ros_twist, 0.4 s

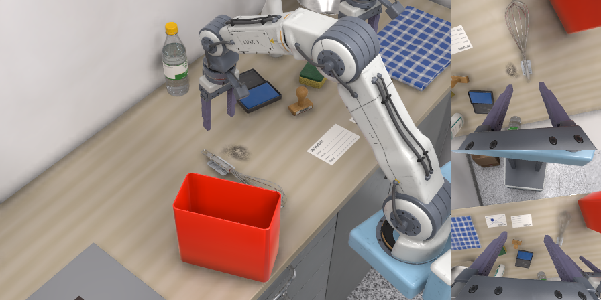R 601 49 323, 0 0 -100, 0 100 0, 80. L 757 294 171, 9 -1 -100, -2 100 -1, 56. Camera -133 914 1215, 56 -40 -73, -61 -79 -3

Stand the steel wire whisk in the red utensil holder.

right_twist: {linear: {x: 0.000, y: 0.000, z: 0.000}, angular: {x: 0.00, y: 0.00, z: 0.00}}
right_gripper: {position: 0.080}
left_twist: {linear: {x: 0.041, y: 0.003, z: -0.166}, angular: {x: 0.00, y: 0.31, z: 0.13}}
left_gripper: {position: 0.056}
